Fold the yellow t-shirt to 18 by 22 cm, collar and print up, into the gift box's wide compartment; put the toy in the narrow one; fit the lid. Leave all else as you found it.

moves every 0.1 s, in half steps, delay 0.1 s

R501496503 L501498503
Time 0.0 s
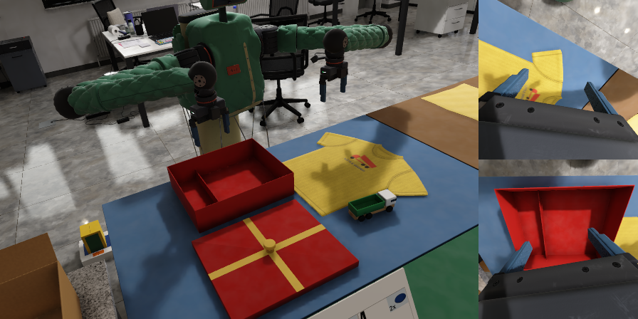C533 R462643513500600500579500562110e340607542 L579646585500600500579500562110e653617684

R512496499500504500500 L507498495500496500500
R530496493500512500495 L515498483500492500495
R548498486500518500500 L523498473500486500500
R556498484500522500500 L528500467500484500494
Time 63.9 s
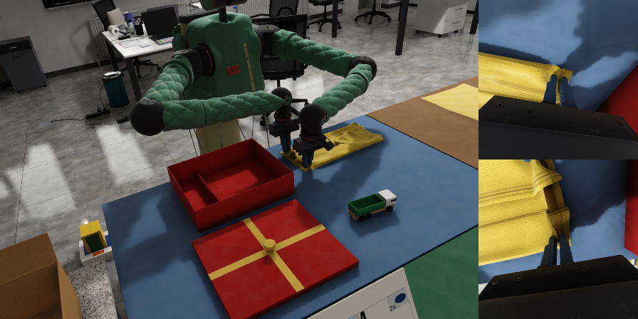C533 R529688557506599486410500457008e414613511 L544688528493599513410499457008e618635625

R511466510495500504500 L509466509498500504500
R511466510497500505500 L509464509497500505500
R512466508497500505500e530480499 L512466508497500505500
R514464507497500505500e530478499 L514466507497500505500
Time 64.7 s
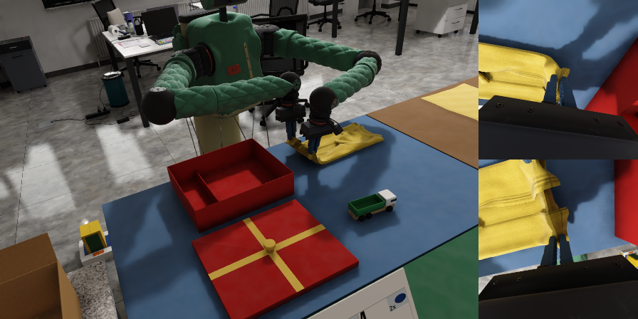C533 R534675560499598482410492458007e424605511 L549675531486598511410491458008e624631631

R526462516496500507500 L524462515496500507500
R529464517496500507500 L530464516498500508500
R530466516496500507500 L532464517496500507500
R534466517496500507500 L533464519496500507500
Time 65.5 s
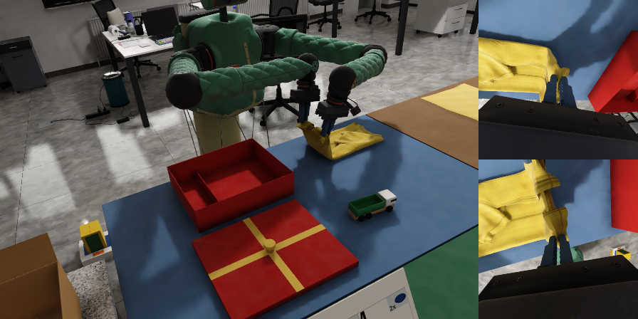C533 R547662566489597478411481458007e445595513 L562662537476597506411480458008e633628643

R544476523495500509500e569484515 L544476523498500508500
R546478524495500509500e571486519 L545478526497500510500
R547482527496500507500e570490521 L545482526495500509500
R547486527496500507500e569490522 L548486525496500507500
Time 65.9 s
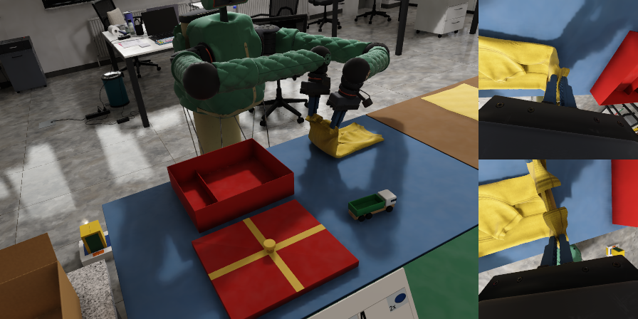C533 R557657570484595475413474459007e459590517 L571657542470595504413474459008e639628651

R548488525496500507500e569476527 L546488524496500507500
R548494525496500507500e572460535 L546494524496500507500
R547496527496500507500e572472535 L545500526495500509500
R545500526496500507500e569492531 L545502526495500509500
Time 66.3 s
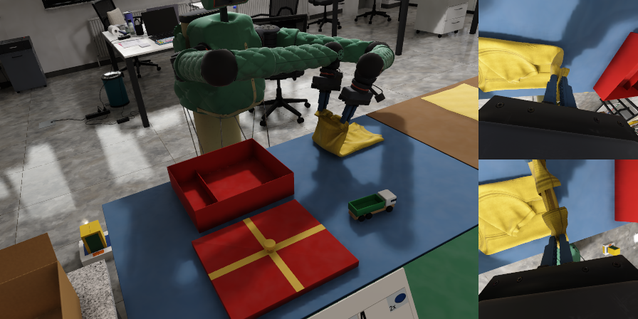C533 R567656575478594473414468460007e473583523 L582656546465594501414468460008e644630660

R544504523496500507500e568504530 L546504524496500507500
R544506520496500507500e567488537 L543506522496500507500
R541508521496500507500e566474543 L541508521496500507500
R541510521496498507500e566482543 L539510520496500507500
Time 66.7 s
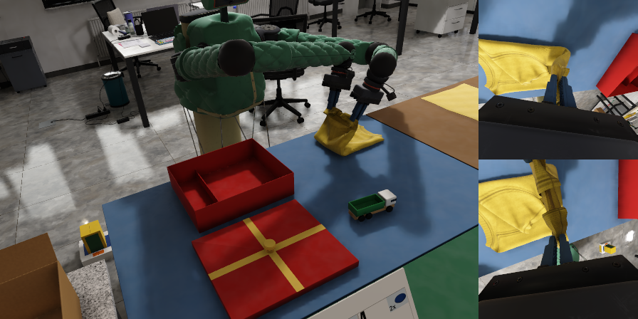C533 R578658581472591470416462461007e489577532 L593658552459591498416461461008e648634672

R538516522496498507500e563508535 L537514519496500507500
R536520518496500507500 L536520518496500507500
R534520517495500504500 L534522517496500507500
R532522517495500504500e555506537 L530522516497500505500
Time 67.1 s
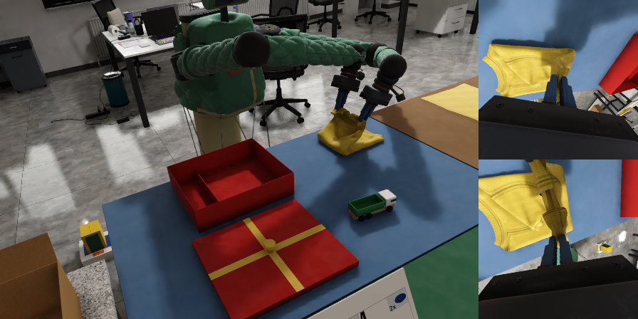C533 R587662585467589468419456461007e501578539 L601662555454589495419456462008e650638679

R528524516496500507500e555488546 L528524515497500505500
R526522516496500507500e554496544 L526522516496500507500
R524524515497500505500 L524524515496500507500
R521526511497500505500 L521526511497500505500
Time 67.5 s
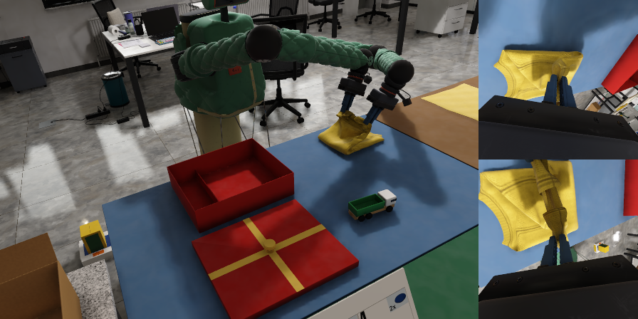C533 R592667588463586465421452463007e508575546 L607667558450586493421452463008e651641684

R518526509497500505500 L516526508497500505500
R516524508497500505500 L516524508497500505500
R513524509498500504500 L513524509497500505500
R512522508498500504500 L512522508497500505500
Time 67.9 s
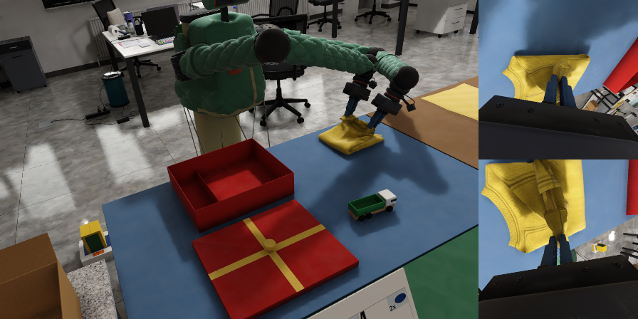C533 R597673589460584464423448464007e515579550 L611673560447584492423448464007e652645688

R511522505496500503500 L510522507
R510520507497498505500 L509520505498500504500
R508520506 L507520504498500504500
R506520505498500504500 L506520505497500505500
